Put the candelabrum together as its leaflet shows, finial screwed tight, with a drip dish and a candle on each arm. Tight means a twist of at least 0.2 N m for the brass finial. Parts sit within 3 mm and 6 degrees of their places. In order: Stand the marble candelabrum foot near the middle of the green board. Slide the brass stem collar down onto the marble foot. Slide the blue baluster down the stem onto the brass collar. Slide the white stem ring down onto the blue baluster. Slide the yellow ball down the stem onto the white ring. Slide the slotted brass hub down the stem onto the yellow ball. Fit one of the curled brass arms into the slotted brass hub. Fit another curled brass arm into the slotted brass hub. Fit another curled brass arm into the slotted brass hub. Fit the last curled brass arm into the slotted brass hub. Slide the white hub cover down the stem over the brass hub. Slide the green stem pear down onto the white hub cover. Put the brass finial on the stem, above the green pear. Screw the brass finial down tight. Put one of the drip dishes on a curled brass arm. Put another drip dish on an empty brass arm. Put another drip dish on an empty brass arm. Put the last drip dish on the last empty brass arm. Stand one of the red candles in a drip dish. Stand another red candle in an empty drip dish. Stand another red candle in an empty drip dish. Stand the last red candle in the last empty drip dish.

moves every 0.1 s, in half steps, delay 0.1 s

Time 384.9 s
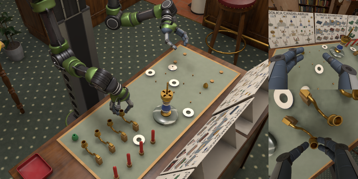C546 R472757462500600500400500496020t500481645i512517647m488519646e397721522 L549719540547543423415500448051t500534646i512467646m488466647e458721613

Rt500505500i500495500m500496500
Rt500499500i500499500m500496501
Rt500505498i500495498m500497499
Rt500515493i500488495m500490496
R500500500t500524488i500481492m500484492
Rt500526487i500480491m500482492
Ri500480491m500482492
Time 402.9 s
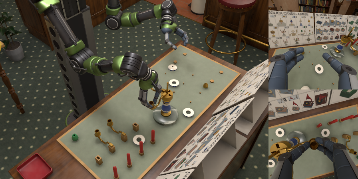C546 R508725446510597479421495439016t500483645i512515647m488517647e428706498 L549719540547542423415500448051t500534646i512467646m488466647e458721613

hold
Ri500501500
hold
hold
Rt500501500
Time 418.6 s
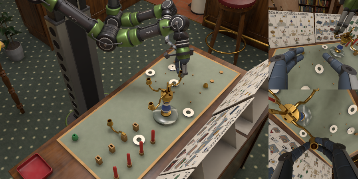C546 R544719486503600502482499598011t500485645i512513646m488513646e458689518 L549719540547542423414500448051t500534646i512467646m488466647e458721613

R498514500
hold
R496504499
R494502499
hold
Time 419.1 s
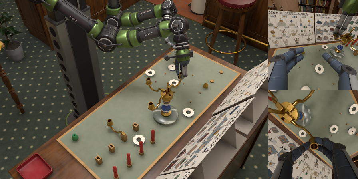C546 R545721486503600502482499598011t500485644i512513646m488514646e458689518 L549719541547542423415500448051t500534646i512467646m488466647e458721613

hold
R496500499
R496500501
R494500501
R492498499
R492498497
R493498493
R497500493
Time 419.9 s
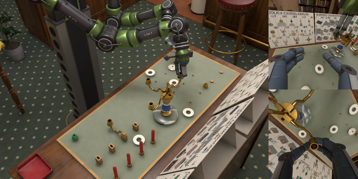C546 R544721486503600502482499598011t500485644i512513646m488514646e458689518 L549719540547542423415500448051t500534646i512467646m488466647e458721613

R499500494
R501500496
R498500500
R496500501
R493500503
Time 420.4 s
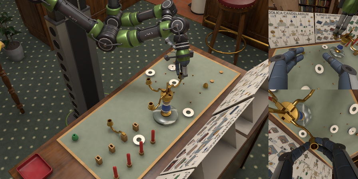C546 R545721486503600502482499598011t500485644i512513646m488514646e458689518 L549719540547542423415500448051t500534646i512467646m488466647e458721613

R494498501
R494498499
R494498497
hold
hold
R496494497
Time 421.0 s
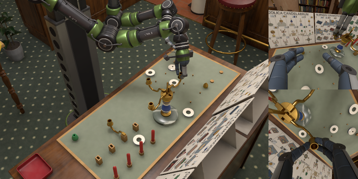C546 R545721486503600502482499598011t500485644i512513646m488514646e458689518 L549719540547542423415500448051t500534646i512467646m488466647e458721613

R496486497
R499472496
R503462496500500502500
R509462495497502504500
R513470496497502506500
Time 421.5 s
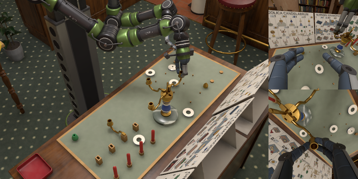C546 R545716485502600502483499598011t500485645i512513646m488513646e460687518 L549719540547542423414500448051t500534646i512467646m488466647e458721613

R513484496
R511490495497500504500
hold
hold
hold
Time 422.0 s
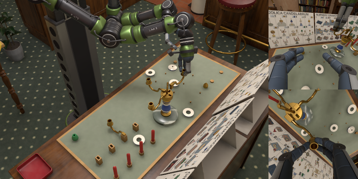C546 R548714484500600500483500599011t500485645i512513646m488513646e463683517 L549719540547542423415500448051t500534646i512467646m488466647e458721613

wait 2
R490500503501500496500
R483504506501500494500
R479514507503498492500
R479522507503498492500
R483526504
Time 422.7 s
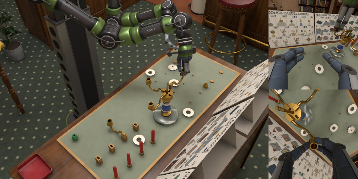C546 R545716485503600501482499598011t500485645i512513646m488513646e460687518 L549719540547542423414500448051t500534646i512467646m488466647e458721613

R490524503
R496518501500500498500
R498514502
hold
R496504499
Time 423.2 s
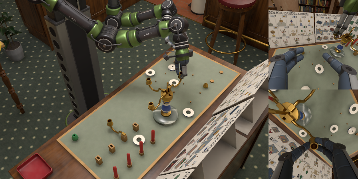C546 R545720486505600502482499598011t500485645i512513646m488513646e458690518 L549719540547542423415500448051t500534646i512467646m488466647e458721613

R496500499
hold
hold
R498502500
R498506500
R498512500
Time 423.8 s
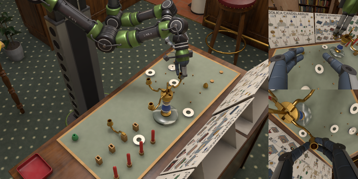C546 R545721486505600502482499598011t500485645i512513646m488513646e457690518 L549719540547542423415500448051t500534646i512467646m488466647e458721613

R496514499
R496514499
R496510499t500517493i500485493m500484493
R498506500t500506498i500495498m500494498
Rt500499500i500501500m500501500
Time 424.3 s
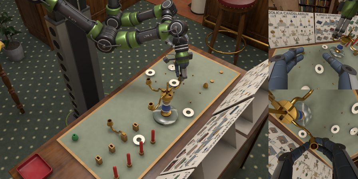C546 R545724486505600502482499598012t500484645i512513646m488513646e457690518 L549719540547542423415500448051t500534646i512467646m488466647e458721613

Rt500498500i500502500m500502500
Rt500497500i500502500m500503500
hold
Ri500501500
Rt500501500
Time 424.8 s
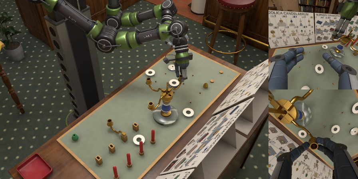C546 R545724486505600502482499598019t500481645i512516646m488518647e457690518 L549719540547542423415500448051t500534646i512467646m488466647e458721613

hold
hold
hold
R496488499t500497500i500504500m500503499
R494478499t500494500i500507500m500506499
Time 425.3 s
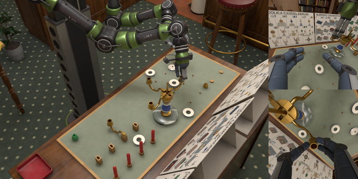C546 R545724486505600502482499598019t500482645i512516646m488518647e457690518 L549719540547542423415500448051t500534646i512467646m488466647e458721613

R490466499m500506500
R480460499
R456458494500504502500t500498500i500502500
R431462488497506504500
R404472480497510506500
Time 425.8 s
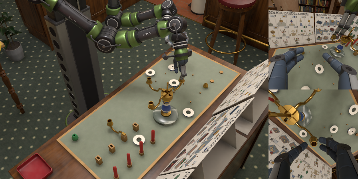C546 R541718485505600502483499599031t500475645i512523646m488524646e455692518 L549719540547542423414500448051t500534646i512467646m488466647e458721613

R383484473497514508500
R370496461499516510500
R366508451498518512500
R369522443498520514500
R374534436498522514500
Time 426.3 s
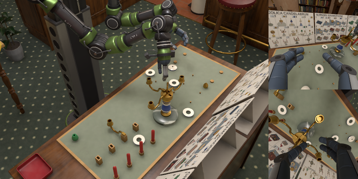C546 R518716478500600499493501600032t500475645i512523646m488524646e442703516 L549719540547542422414500448051t500534646i512467646m488466647e458721613

R380546434498522514500
R384556435500522514500
R388564438500524514500
R390568438502524516500
R389570440502524516500
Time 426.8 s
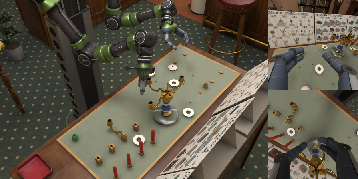C546 R494726465490600500509501600032t500475645i512523646m488524646e429710513 L549719540547542423414500448051t500534646i512467646m488466647e458721613

R389572440502524514500
R389574444502524514500
R393572444504522513500
R402566452504520513500
R413558457503518510500
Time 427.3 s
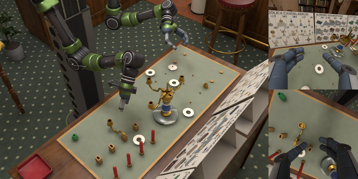C546 R471741453481598505525500597032t500475645i512523646m488524646e417715512 L549719540547542423414500448051t500534646i512467646m488466647e458721613

R430546468503516508500
R447534474501512506500
R464522483
R477514491499504504500
R486506496
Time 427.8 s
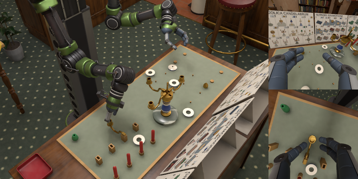C546 R459749447476597509534500594032t500475645i512523646m488524646e413716511 L549719540547543423414500448051t500534646i512467646m488466647e458721613

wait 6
R500500502
hold
hold
R502508502
R502518502
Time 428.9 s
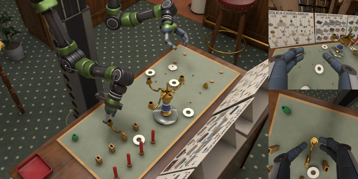C546 R458750446475597509535500594032t500475645i512523646m488524646e413716511 L549719540547542423415500448051t500534646i512467646m488466647e458721613

R502530502
R500538502t500503500i500497500m500497500
R498534502t500504500i500496500m500496500
R498526502t500504500i500496500m500496500
R498514500500500498500t500504500i500496500m500496500
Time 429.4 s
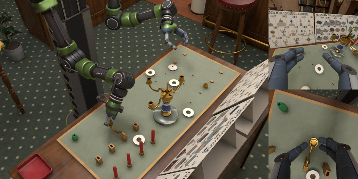C546 R459756447475596509535500594026t500478645i512521646m488521646e412716512 L549719540547543423415500448051t500534646i512467646m488466647e458721613

Rt500504500i500496500m500496500
Rt500504500i500496500m500496500
Rt500504500i500496500m500496500
Rt500502500i500496500m500496500
Rt500499500i500501500m500496500
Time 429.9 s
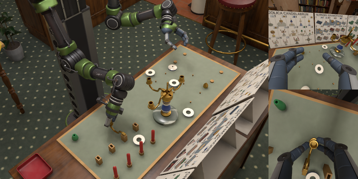C546 R459758446476597509535500594016t500483645i512516647m488516646e412716512 L549719540547542423415500448051t500534646i512467646m488466647e458721613

Rm500495500
Rt500506498i500495498m500497499
Rt500516494i500487496m500491496
Rt500517493m500490495
R498496502t500518492i500486495m500488495
R498492502
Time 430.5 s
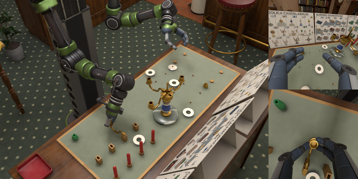C546 R459758446476597509535500594013t500485644i512515646m488513646e412716512 L549719540547543423415500448051t500534646i512467646m488466647e458721613

R498482502i500485494
R498466502i500484494m500487495
R500450500t500520491i500482493m500485494
R505434493498504498500t500522489i500481492m500484493
R517430480499510496500t500521490m500485493
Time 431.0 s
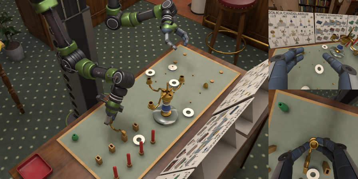C546 R459751446476597509535500594012t500485644i512515646m488512646e413716511 L549719540547542423415500448051t500534646i512467646m488466647e458721613

R532430462497516492500t500516493i500485494m500490495
R550434445496524487500t500517493i500484494m500489495
R567438429495530481500t500519491i500482492m500487494
R582440421495532475500t500522489i500480491m500485493
R596444421498532471500t500523489i500479491m500484493
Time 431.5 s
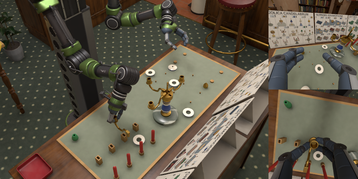C546 R470738435487599510550498587011t500485644i512515646m488512645e424708500 L549719540547543423415500448051t500534646i512467646m488466647e458721613

R605452430500534470500
R611466443506536471500
R611480459510538473500
R607494475514540476500
R599504488515542480500
